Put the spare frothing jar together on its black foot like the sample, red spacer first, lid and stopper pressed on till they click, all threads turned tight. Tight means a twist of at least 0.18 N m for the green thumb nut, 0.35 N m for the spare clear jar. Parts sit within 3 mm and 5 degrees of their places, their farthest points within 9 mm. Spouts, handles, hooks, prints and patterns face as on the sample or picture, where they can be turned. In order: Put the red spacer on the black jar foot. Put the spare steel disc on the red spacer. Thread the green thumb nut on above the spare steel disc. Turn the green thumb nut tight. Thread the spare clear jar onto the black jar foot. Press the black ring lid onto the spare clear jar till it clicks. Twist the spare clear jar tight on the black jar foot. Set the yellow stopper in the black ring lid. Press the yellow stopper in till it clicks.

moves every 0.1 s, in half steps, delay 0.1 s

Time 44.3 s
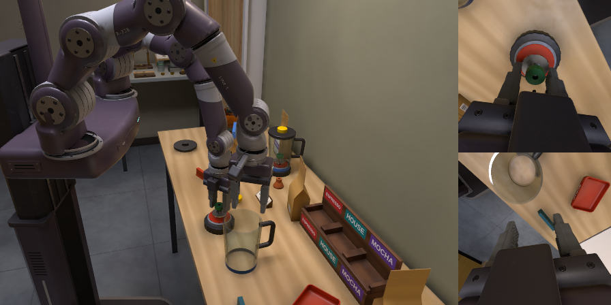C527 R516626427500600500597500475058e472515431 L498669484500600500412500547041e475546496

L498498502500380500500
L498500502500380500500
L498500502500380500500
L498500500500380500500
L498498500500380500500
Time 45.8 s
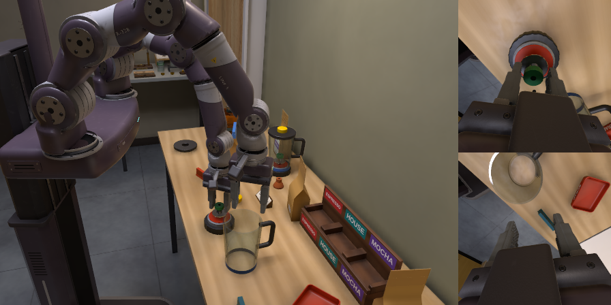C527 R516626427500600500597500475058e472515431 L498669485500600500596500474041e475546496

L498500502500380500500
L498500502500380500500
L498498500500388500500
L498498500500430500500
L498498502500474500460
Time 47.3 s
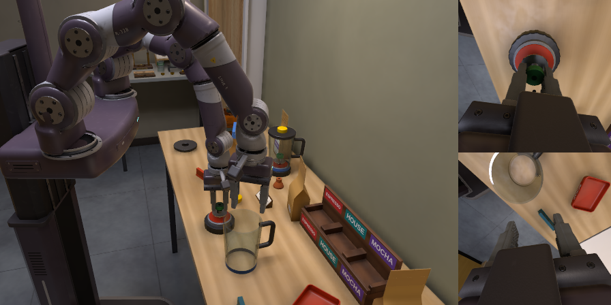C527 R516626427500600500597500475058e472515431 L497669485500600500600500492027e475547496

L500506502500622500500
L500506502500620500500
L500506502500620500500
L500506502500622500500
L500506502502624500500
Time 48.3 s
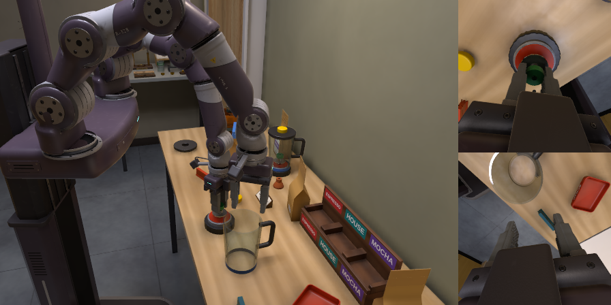C527 R516626427500600500597500475058e472515431 L497670485499600500432499427027e475547497

L500506500500624498500
L500506500500622498500
L500506500500620498500
L500506500500620498500
L500506500500622498500
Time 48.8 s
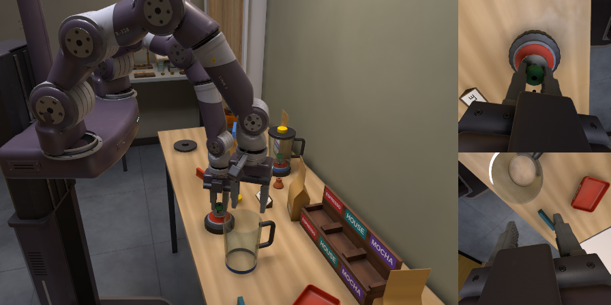C527 R516626427500600500597500475058e472515431 L497670485499600500405499530027e475547497

L500506500500622498500
L500506500498622498500
L500506500498622498500
L500506500498622500500
L500504500498614500500
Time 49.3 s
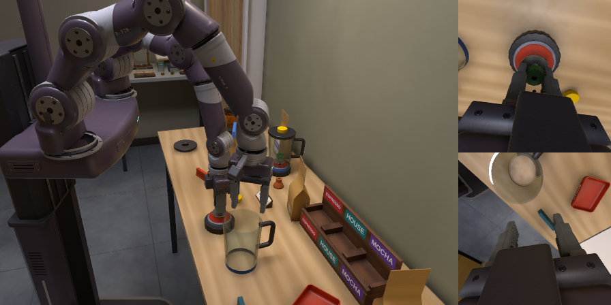C527 R516626427500600500597500475058e472515431 L498670485500600501485499599027e475547496

L500502500498574500500
L500498500498526500514
hold
L498498502
hold
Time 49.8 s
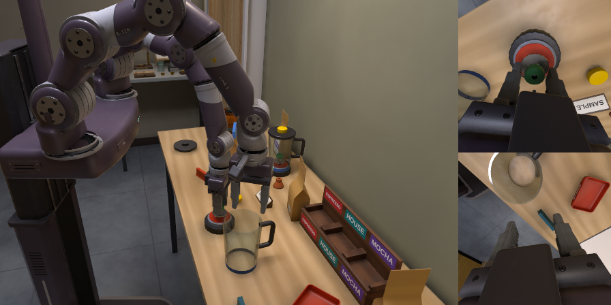C527 R516626427500600500597500475058e472515431 L498670485500600500529500596041e475547496

hold
hold
hold
L498500500500450500500
L498500500500400500500
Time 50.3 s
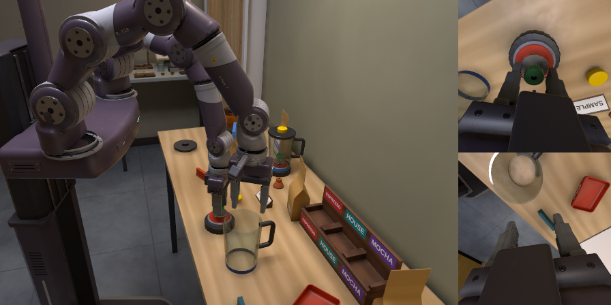C527 R516626427500600500597500475058e472515431 L498670485500600500524500597041e475547497

L498498500500382500500
L498498502500380500500
L498498502500380500500
L498498502500380500500
L500498500500380500500
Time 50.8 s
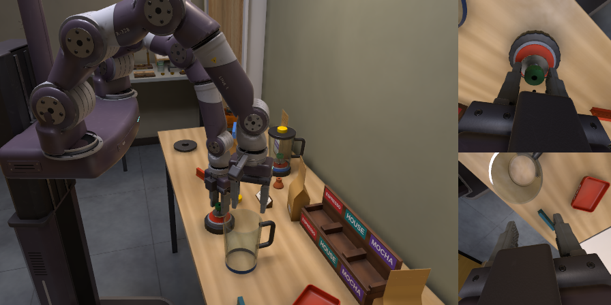C527 R516626427500600500597500475058e472515431 L498670485500600500425500566041e475547497

L500500500500380500500
L498500500500380500500
L498498502500380500500
L498498502500380500500
L498498502500380500500
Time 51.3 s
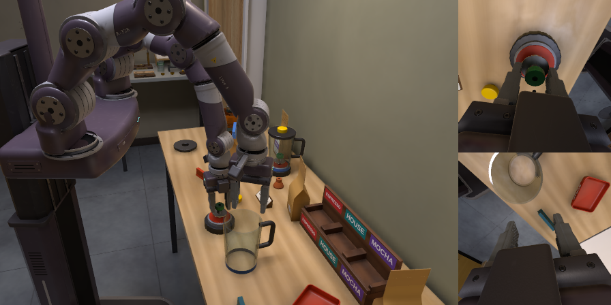C527 R516626427500600500597500475058e472515431 L498670485500600500408500461041e475547496

L498498500500380500500
L498498500498380500500
L498498500498380500500
L498498502500380500500
L498500502500378500500
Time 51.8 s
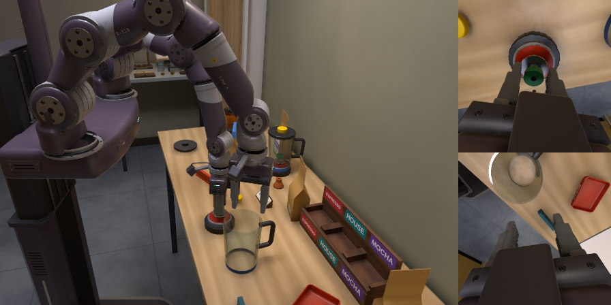C527 R516626427500600500597500475058e472515431 L498670484500600500496500400041e475547496

L498500500500380500500
L498498500498380500500
L498498502498380500500
L498498502500380500500
L498498500500380500500
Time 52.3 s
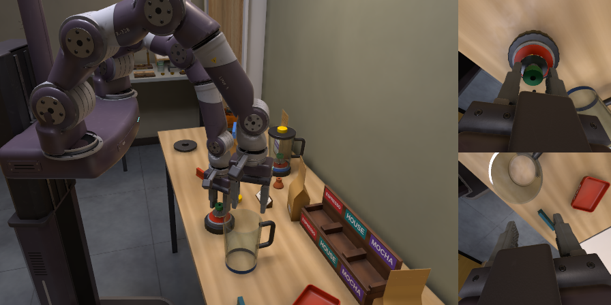C527 R516626427500600500597500475058e472515431 L498670485500600500588500453041e475547497

L498498500500378500500
L498498502500380500500
L498498502500380500500
L498498500500388500500
L498500500500430500500
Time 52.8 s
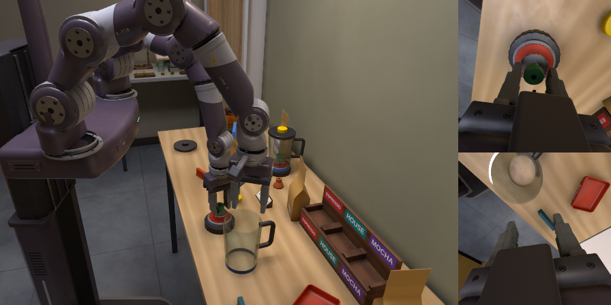C527 R516626427500600500597500475058e472515431 L498670484500600500581500559041e475547496

L498500502500476498460
L498498502
L498498500500500500500
hold
L498498502500508500500
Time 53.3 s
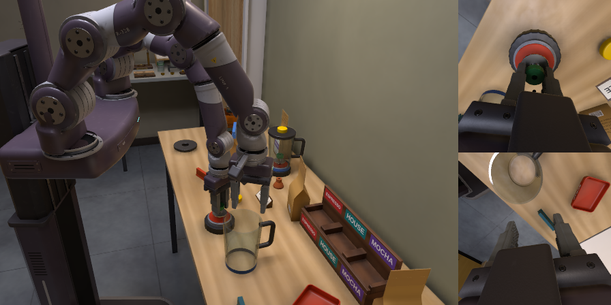C527 R516626427500600500597500475058e472515431 L498670484500600500567500574029e475547496

L498502502500550500500
L498504500500596500500
L498504502500616500500
L500504502500622500500
L500504502500620500500
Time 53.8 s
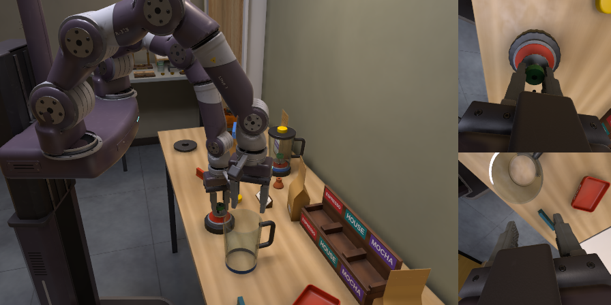C527 R516626427500600500597500475058e472515431 L498670484500600500599500515029e475547496

L500504502500620500500
L502504502500622500500
L502504502500622500500
L502504502500622500500
L502504502500620500500
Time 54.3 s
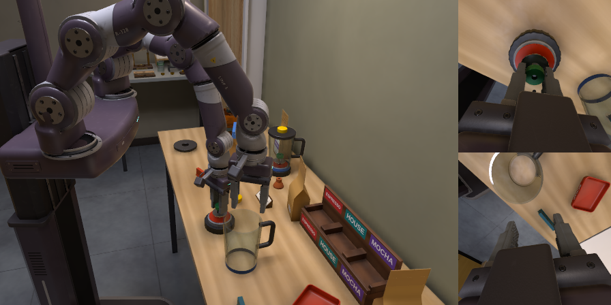C527 R516626427500600500597500475058e472515431 L497670484500600500556500417029e475547496

L504504500500622498500
L504504500500622498500
L504504500500622498500
L504504498500622498500
L504504498500622498500
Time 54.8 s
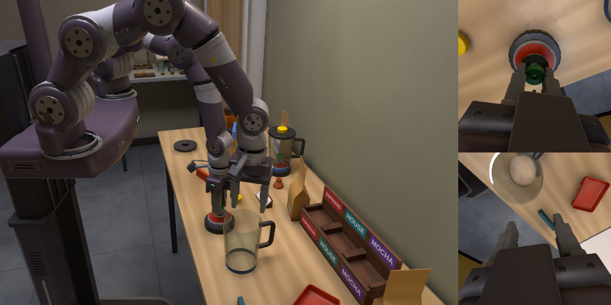C527 R516626427500600500597500475058e472515431 L497670485499600500451500413029e475547497

L504504498500622498500
L504504496500620498500
L502504496500620498500
L502504496500622498500
L500504498500620500500
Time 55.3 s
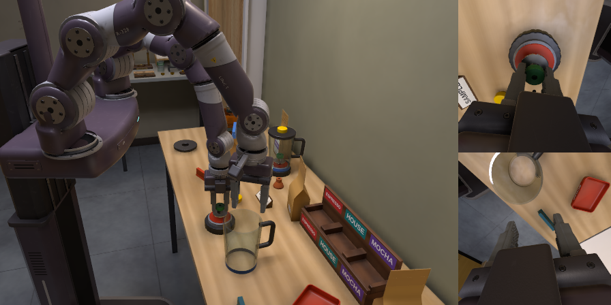C527 R516626427500600500597500475058e472515431 L498670485500600500400500506029e475547496

L498504498500620500500
L498504498500622500500
L496504500500622500500
L496504500500620500500
L496504500500622500500
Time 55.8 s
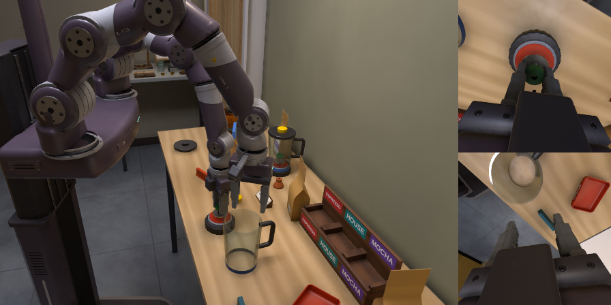C527 R516626427500600500597500475058e472515431 L498670484500600500452500587029e475547496

L496504500500614500500
L494502503500572500500
L494498503500526500512
hold
hold
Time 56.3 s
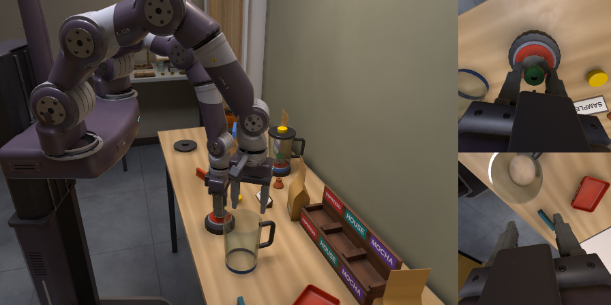C527 R516626427500600500597500475058e472515430 L498670484500600500526500597041e475547496

L498498502
hold
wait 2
L498498500500452500500
L498498500500402500500
L498498502500380500500
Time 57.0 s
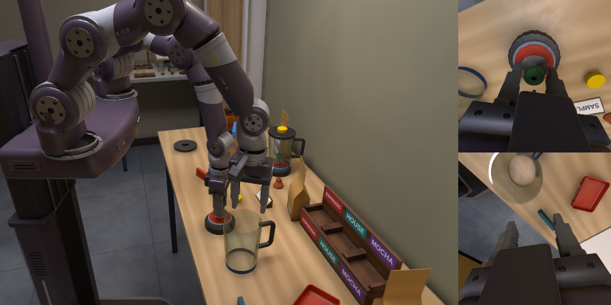C527 R516626427500600500597500475058e472515431 L498670484500600500513500599041e475547496

L498498502500380500500
L498498500500382500500
L498498500500380500500
L498498502500382500500
L500498502500380500500
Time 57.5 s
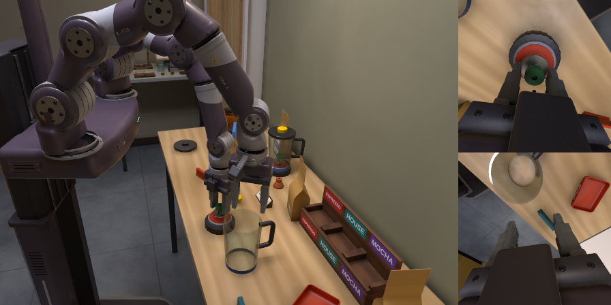C527 R516626427500600500597500475058e472515431 L498670484500600500424500565041e475547496

L500500500500380500500
L498500500500380500500
L498498500500380500500
L498498502500390500500
L498498502500430500500
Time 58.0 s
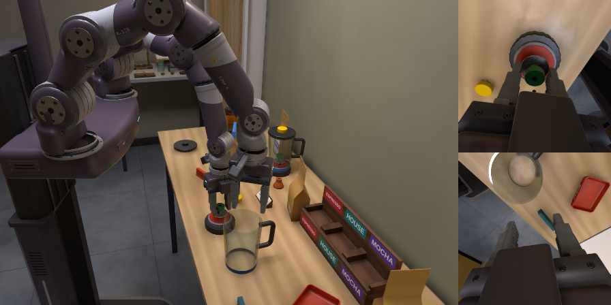C527 R516626427500600500597500475058e472515431 L498670484500600500408500460041e475547496

L498498502500474500460
hold
hold
hold
L498500500500508500500
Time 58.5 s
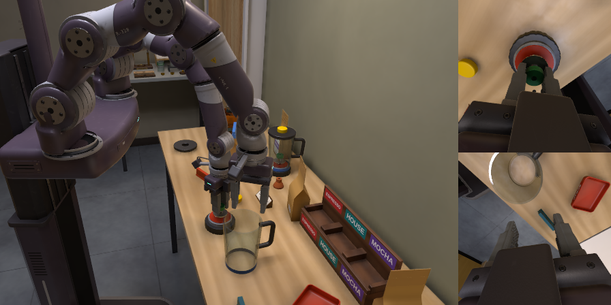C527 R516626427500600500597500475058e472515431 L498670484500600500433500426027e475547496

L498502500500544500500
L498506502498582500500
L498506502500598500500
L500508502500604500500
L500508502500606500500
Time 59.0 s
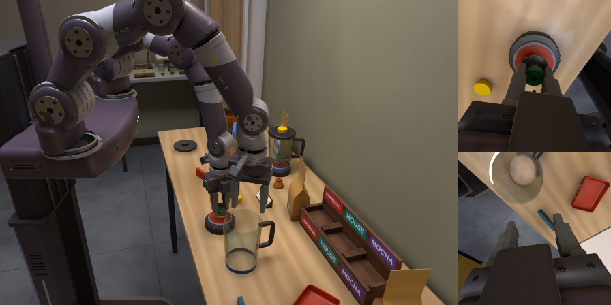C527 R516626427500600500597500475058e472515431 L498670484500600500406500466027e475547496

L500508502500606500500
L500508502500604500500
L500508502500606500500
L500510502500606500500
L500510502500598500500
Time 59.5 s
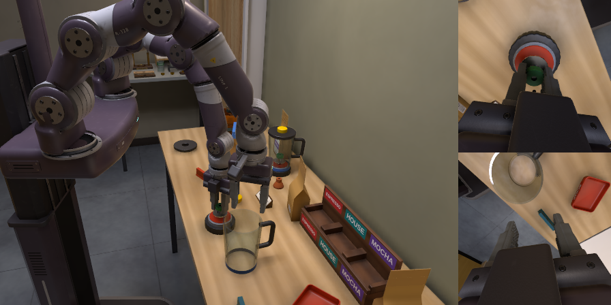C527 R516626427500600500597500475058e472515431 L498670484500600500419500559027e475548496

L502510502500566500500
hold
hold
hold
L498506500
L498502500500502498517
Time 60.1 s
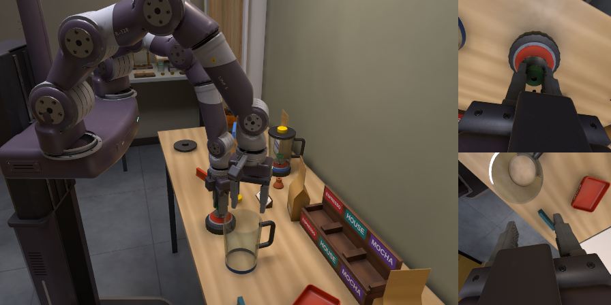C527 R516626427500600500597500475058e472515431 L498670484500600500453499588027e475548496

L498500500
hold
hold
L496498502
hold
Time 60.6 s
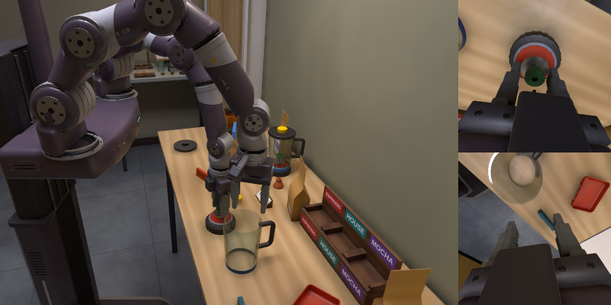C527 R516626427500600500597500475058e472515431 L498670484500600500454500589044e475548496

hold
hold
R496510520500488500500 L498474502
R492526541500476500500 L497450508500496500500
R490546557500466500500 L497440534498476500500
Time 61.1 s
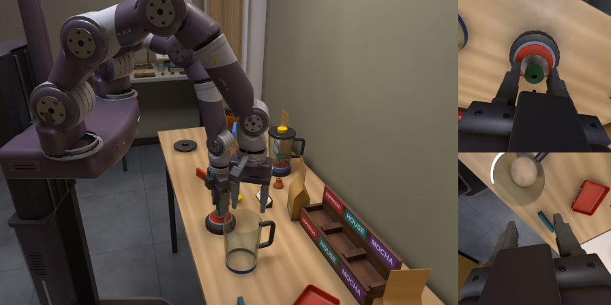C527 R516628430500600500598500481058e472515431 L498667484501600500454500589044e475546496

R490560563500462498500 L496444567498452500500
R493560555500466500500 L497452591500434502500
R496544537500476500500 L494464603500426502512
R496524518500486498500 L494470605502428500500
L494472605502430500500
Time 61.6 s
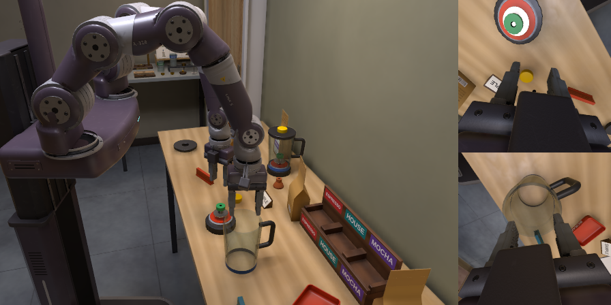C527 R514641442499600500600501508058e478524439 L497654505500600499416501554056e474532510

R496498500502500500500 L490474605502430502500
L490476607502426502500
L491480609502420500500
L489486610500416500500
L485492610500414500500
